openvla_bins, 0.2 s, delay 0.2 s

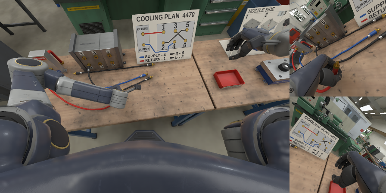R 357 -181 448, 0 21 98, 1 -98 21, 26, tips 15 27 124, 21 67 125, 4 68 126, -12 68 121, -28 70 109. L -149 -1 669, 0 42 91, 51 78 -36, 0, tips 16 -43 122, 21 -54 125, 4 -46 124, -13 -49 122, -28 -49 109. Base. Head 0 66. Camera 1520, 0 -41 -91

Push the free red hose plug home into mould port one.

128 128 128 128 128 128 70 128 128 128 128 128 128 128 128 128 128 128 128 128 128 128 128 132 137 128 128 128 0 128 128 128 128 128 128 128 128 128 128 128 128 128 128 128 128 128 128 128 128
